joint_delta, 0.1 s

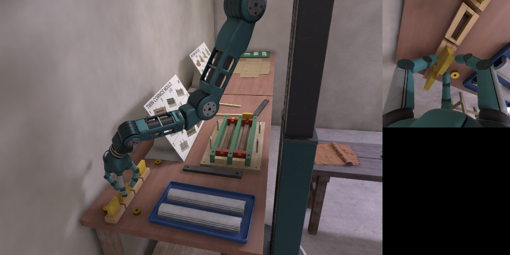R joints -42 24 68 -29 -63 -131, 470 288 66, 0 0 -100, -100 1 0, 44, tips 0 -30 152, 26 15 153, -26 15 153. Torso joints 829. Base. Camera -6 945 701, 26 -84 -47, -96 -26 -8

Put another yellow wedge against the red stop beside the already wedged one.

R500499496497507509499t500499500i500500500m500500500 B500500500
